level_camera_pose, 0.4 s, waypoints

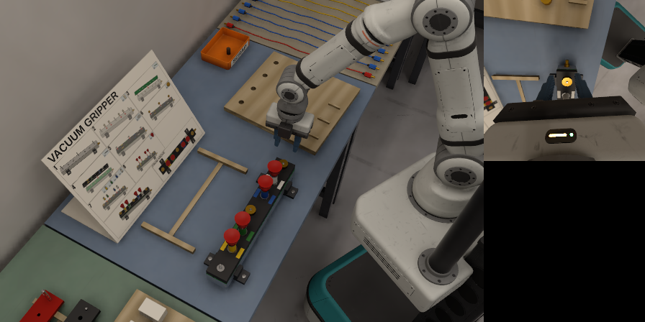R 119 1053 818, -1 100 0, 93 1 -38, 40. Base. Camera 1177, 0 81 59, 100 0 0
R530763454499600500593501462040 B500500500

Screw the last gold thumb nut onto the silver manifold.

R535768478500600500591500542040
